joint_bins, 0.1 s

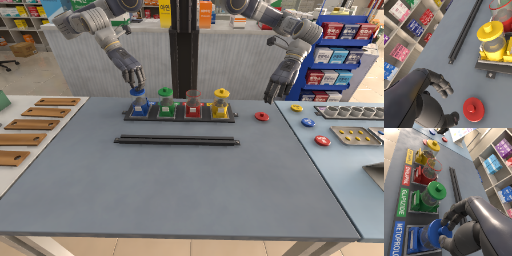R joints 81 69 -94 125 82 -63 -18, 353 -171 127, 0 0 -100, 51 86 0, 16, tips 15 31 124, 24 63 125, 5 61 125, -10 43 56, -22 42 51. L joints 100 71 -93 107 92 -63 -37, 387 345 104, 0 0 -100, -77 64 0, 34, tips 15 -23 124, 23 -71 125, 7 -71 125, -10 -40 66, -21 -39 60. Torso joints 566. Base. Camera 982 36 445, -77 1 -64, 0 100 2

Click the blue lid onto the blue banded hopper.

135 132 136 127 136 124 129 68 128 128 128 128 128 128 129 128 128 128 127 131 129 127 131 129 125 123 126 127 129 120 91 128 128 128 128 128 128 128 128 128 128 128 128 128 128 128 127 128 128 128
